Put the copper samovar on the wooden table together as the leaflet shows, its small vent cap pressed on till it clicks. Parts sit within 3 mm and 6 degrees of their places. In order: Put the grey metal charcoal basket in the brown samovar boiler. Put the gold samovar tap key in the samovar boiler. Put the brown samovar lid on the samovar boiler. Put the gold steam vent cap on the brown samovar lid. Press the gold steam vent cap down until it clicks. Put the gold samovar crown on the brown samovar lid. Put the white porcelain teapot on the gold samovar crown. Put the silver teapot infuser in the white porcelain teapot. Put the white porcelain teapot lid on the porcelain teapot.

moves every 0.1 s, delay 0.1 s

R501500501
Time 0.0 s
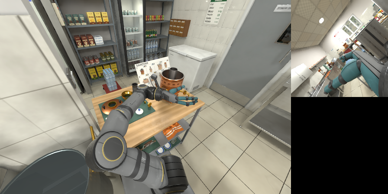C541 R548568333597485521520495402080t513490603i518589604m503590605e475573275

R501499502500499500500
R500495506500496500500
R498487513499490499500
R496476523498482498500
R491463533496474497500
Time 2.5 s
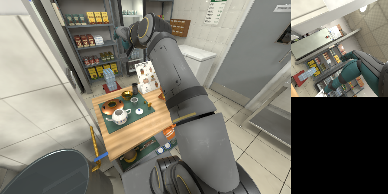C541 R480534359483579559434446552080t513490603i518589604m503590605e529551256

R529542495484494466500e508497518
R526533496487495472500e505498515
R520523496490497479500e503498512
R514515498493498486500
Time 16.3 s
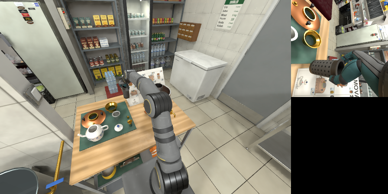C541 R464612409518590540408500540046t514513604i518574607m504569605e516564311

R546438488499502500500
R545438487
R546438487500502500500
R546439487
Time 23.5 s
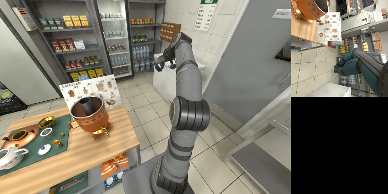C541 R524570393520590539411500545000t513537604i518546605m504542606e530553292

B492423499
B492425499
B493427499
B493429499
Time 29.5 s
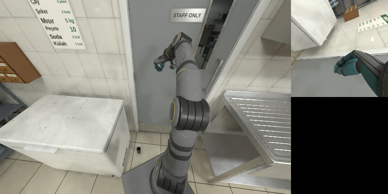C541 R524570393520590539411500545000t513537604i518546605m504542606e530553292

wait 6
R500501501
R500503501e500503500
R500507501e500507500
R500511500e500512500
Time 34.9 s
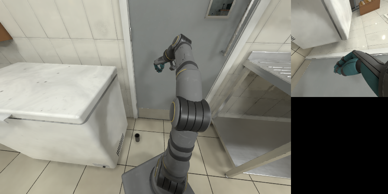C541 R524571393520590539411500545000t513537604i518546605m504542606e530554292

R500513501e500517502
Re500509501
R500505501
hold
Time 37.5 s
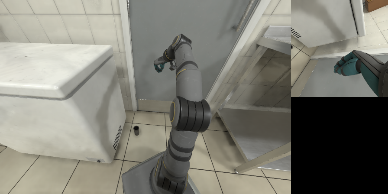C541 R524571393520590539411500545000t513537604i518546605m504542606e530554292

hold
hold
hold
hold
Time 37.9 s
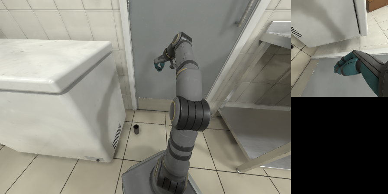C541 R524570393520590539411500545000t513537604i518546605m504542606e531553292

hold
R498507500
R494515499500501500500t500497501i500503501m499505501
R488531499500502500500t499478503i500520503m499521503
R482545498500503500500t500465502i501529502m499537501
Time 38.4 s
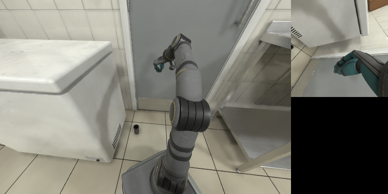C541 R523574393520590539411500546005t513532606i518551607m503549607e530553290

R476559498500503500500t500463499i499530499m500535498
R473567497500504500500t500474497i499522497
R472572497500504500500m501510497
R471574496499504500500
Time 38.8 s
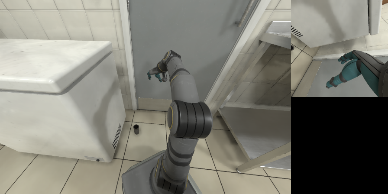C541 R515593392522590538413500550074t512496605i518583606m503583605e527551286

R471574496499504500500m500502500
R471574497500504500500
R471574497500505500500
R471574497500505500500
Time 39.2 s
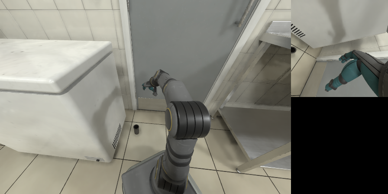C541 R506615391523590537415500553078t512494605i518584605m503585605e526552287

R471574496500504500500
R471573496500504500500
R471573496500504500500
R470573497500504501500
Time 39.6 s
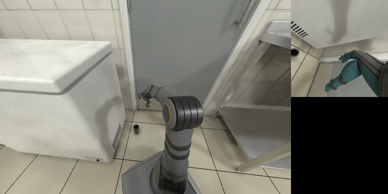C541 R499635390525590535418500557078t512494605i518584605m503585605e526553293

R470574497500504501500
R470573497500504501500
R471574497500504500500
R471573497500504500500
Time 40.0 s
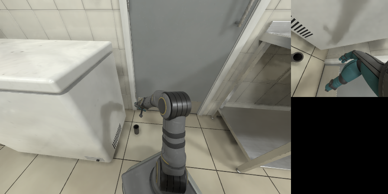C541 R488661389526591534421500561078t512494604i518584605m503585605e524562310

R472574497500504500500
R473573497500505500500
R475571497e485552541
R478567497500504500500e487553535
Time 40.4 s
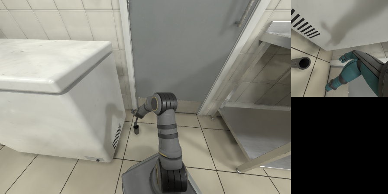C541 R480683388528591532424501565078t512494604i518584605m503585605e518576323

R483559498e490549528
R487550499500502501500
R491543500
R493538500
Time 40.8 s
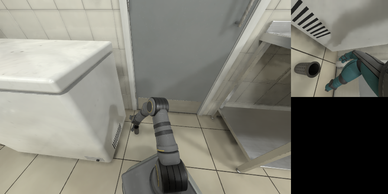C541 R475700387528591531426501567078t512494604i518584605m503585605e515590331

R495532499
R497525499
hold
R500508500
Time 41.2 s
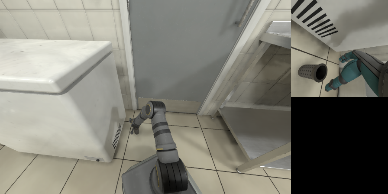C541 R474709387528591531426500567078t512494604i518584605m503585605e514596333

hold
hold
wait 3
R501504501
R503509501
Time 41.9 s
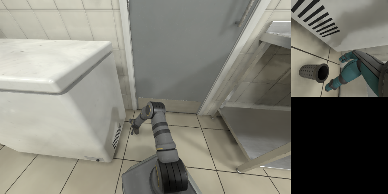C541 R474710387528591531426500567078t512494604i518584605m503585605e514598334

R506519502
R508525502
R508529502
R506527502e505526505
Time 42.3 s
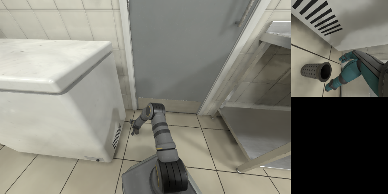C541 R476715388528591531426500567078t512494604i518584605m503585605e515604335

R503525501e502526504
R501522500e503523503
R501519500
R501515500
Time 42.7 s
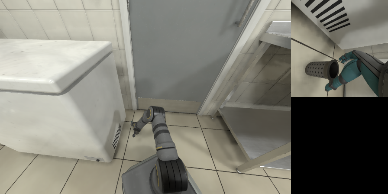C541 R477724388528591531426500567078t512494604i518584605m503585605e516612336

hold
hold
hold
hold
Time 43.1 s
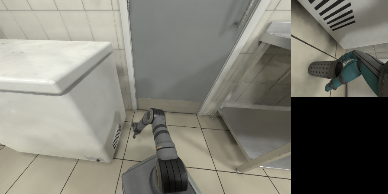C541 R477727388528591531426500567078t512494604i518584605m503585605e516614336

hold
Rt500505500i500495500m500495500
hold
Ri500496500m500495500
Rt500504500i500496500m500495500
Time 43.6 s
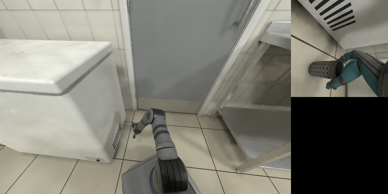C541 R477727388528591531426500567068t513499605i518579605m503580605e516614336

R500500500t500504500i500495500m500495500
Rt500504500m500495500
Rt500504500i500496500m500495500
Rt500504500i500496500m500495500
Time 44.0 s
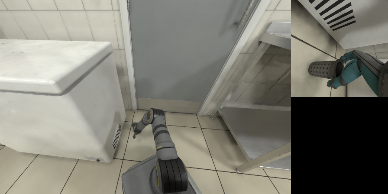C541 R477727388528591531426500567058t512503605i518574605m503574605e516614336

Rt500504500i500495500m500495500
Rt500504500i500495500m500495500
Rt500504500i500495500m500495500
Rt500499500i500499500m500495500
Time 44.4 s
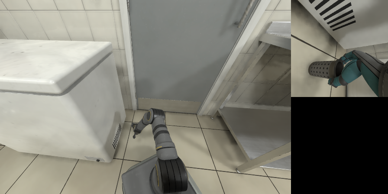C541 R477727388528591531426500567049t513507605i518569605m503568605e516614336

Rt500507500i500496500m500499500
Rt501515499i500491499m500497499
Rt501523497i500487498m500495498
Rt501520497m500493498
R500496500t500521497i499485498m500491499
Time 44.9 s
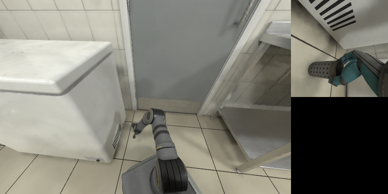C541 R477727388528591531426500567045t513510604i518568605m503568605e516615336

R500491500
R500482500
R500472500
R500464500
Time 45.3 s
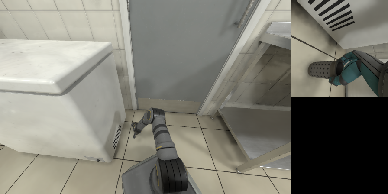C541 R477725388528591531426500567045t513510604i517568605m503568606e516613336

R500460500
R500463500
R500471500
R500480500
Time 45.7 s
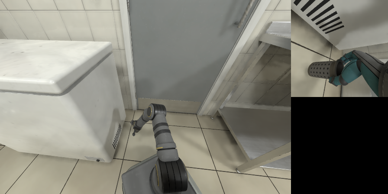C541 R477713388528591531425500567045t513510604i517568605m503568606e516600335

hold
hold
hold
hold
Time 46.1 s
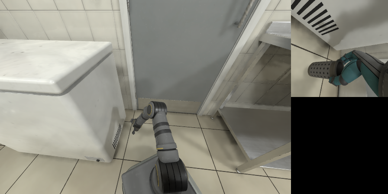C541 R477710388528591531426500567045t513510604i517568605m503568606e516598334

R500493500
R500484500e503488496
R502467500e504473490
R504451500e505459483
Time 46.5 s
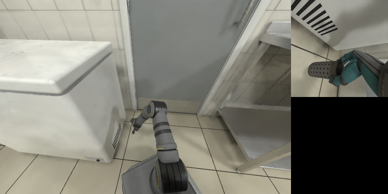C541 R477706388528591531426500567045t513510604i517568605m503568606e517594333

R508436499e506447475
R512428498500499499500
R516424498500498499500
R519423498500497499500
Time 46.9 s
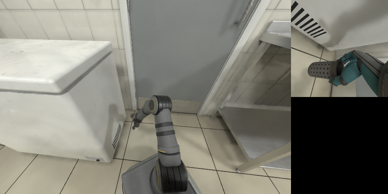C541 R479688388528591532425500566045t513510604i517568605m503568606e518582327

R522424497500496500500
R524424497500496500500
R526425496500496500500
R527425496500496500500
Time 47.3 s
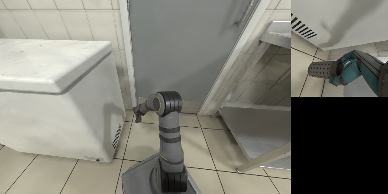C541 R487662387527590533422500563045t513510604i517568605m503568606e522562309

R528425496500496500500
R529425496500496500500
R529425497500496499500
R529425497500496499500
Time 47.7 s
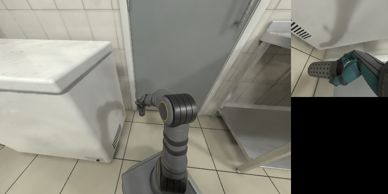C541 R495640386525590535419499559045t513510604i517568605m503568606e525553293

R528425497500496499500
R528425496500495500500
R528425497500495500500
R528425497500495500500
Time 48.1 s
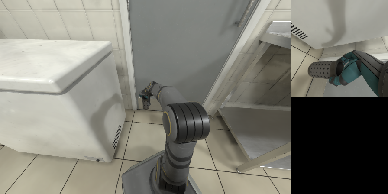C541 R503617385524590536417500555045t512510604i517568605m503567606e524550282

R529425497500496500500
R529425497499496500500
R529425497499496500500
R528425497500496499500
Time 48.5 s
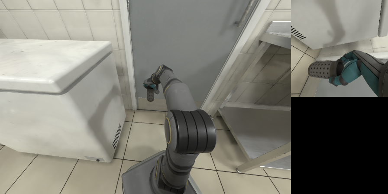C541 R512594384522590537414500551045t512510604i517568605m503567606e525550278

R528426497500496499500
R527428497500496500500
R524436497500496500500
R521446497
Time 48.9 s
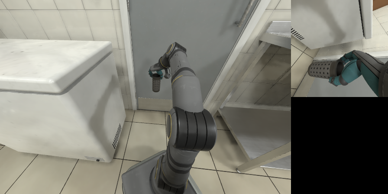C541 R519575383521590538412500548045t512510604i517568605m503567606e526550279

R516460498500498500500
R511472499
R506484500
Ri500485498m501491498
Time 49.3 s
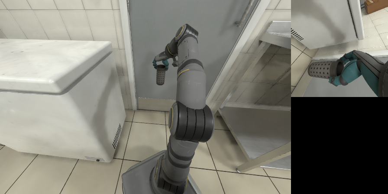C541 R524561383520590539411500546045t512510604i517568605m503567606e528551285

hold
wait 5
R499500501
hold
hold
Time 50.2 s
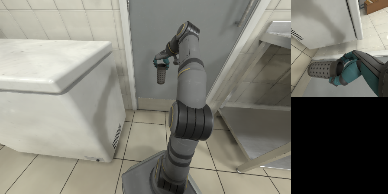C541 R524561383520590539411500546045t512510604i518568605m504567606e528551286

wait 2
R500498500
R500496500e500497500
R500493500e500493500
R500488500e500488500
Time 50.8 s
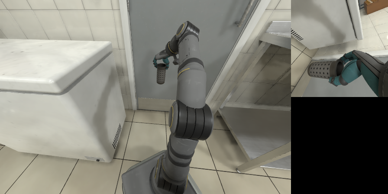C541 R524561383520590539411500546045t512510604i518568605m504567606e528551286

R500484500e500484500
R500479500e500479500
R500475501e500475500
R500471501e500472501
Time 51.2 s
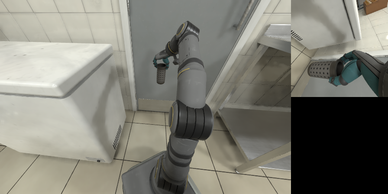C541 R524561383520590539411500546045t512510604i518568605m504567606e528551286

R500467501e500471502
R500465500e500471503
R500465500e500471502
R501467500e501471502
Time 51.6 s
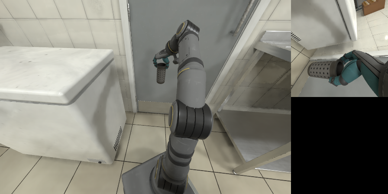C541 R524559383520590539411500546045t512510604i518568605m504567606e528551287

R500469500e501471501
R500470500e500471501
R500471500e500471500
R500471500e500471500
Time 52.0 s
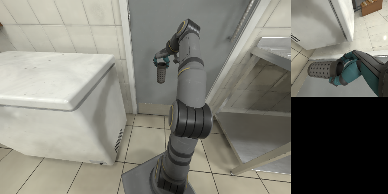C541 R524559383520590539411500546045t512510604i518568605m504567606e528553287

R501472501e500471499
R501470501t502520497m500491497e500471500
R500471501e500470500
R500469500e500470500
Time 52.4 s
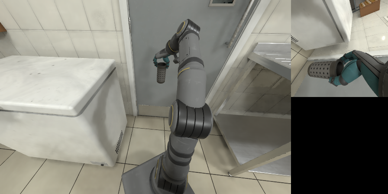C541 R524559383520590539411500546045t513510605i518568605m504567605e528552287

R500470500e500470499
R500469500e500470500
R500469500e500470500
R500470500e500470500
